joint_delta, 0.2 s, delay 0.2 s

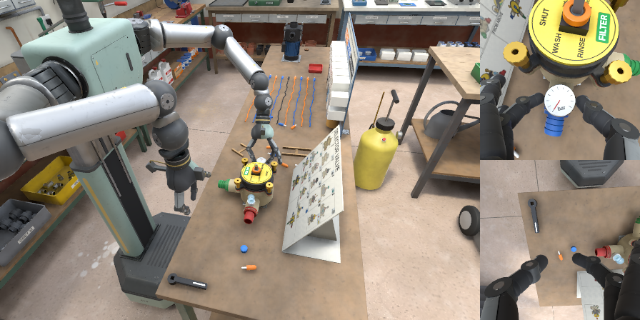R joints 112 59 -109 120 -84 9 60, 452 -298 289, 1 0 -100, -1 100 0, 32, tips 0 -26 145, 23 98 133, 0 24 147, -23 103 129. L joints 80 40 -106 86 -38 16 143, 583 104 121, 6 -57 -82, -100 -10 -1, 42, tips 0 30 145, 23 -78 145, 0 -29 147, -23 -78 145. Torso joints 820. Base. Camera 723 -735 857, -20 73 -65, 97 23 -5

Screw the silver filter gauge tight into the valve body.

R502500501503498502502501t500500500i500505495m500500500r500499500 L452562521568598434555505t500502500i500483490m500498500r500482489 T499 B500500500
